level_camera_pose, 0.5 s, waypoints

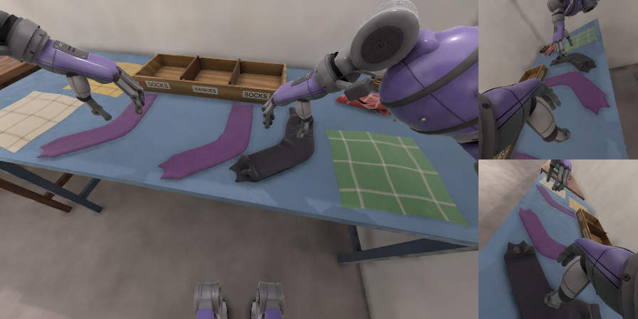R 113 280 302, 6 100 -2, -86 7 51, 70, tips 15 4 124, 21 89 125, 4 89 125, -12 90 121. L -270 232 306, 0 100 0, -92 0 -40, 50, tips 15 -14 124, 21 -79 125, 4 -79 125, -12 -79 122. Base. Head 0 54. Camera 374, 0 81 59, 100 0 0
R528570325506600498414507551070t500500500i500500500m500500500r500500500 L432558326500600500408500460050t500500500i500500500m500500500r500500500 B500500500 E500500

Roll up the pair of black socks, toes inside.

R523569319508600498402509519058t500506500i500495500m500498500r500497500
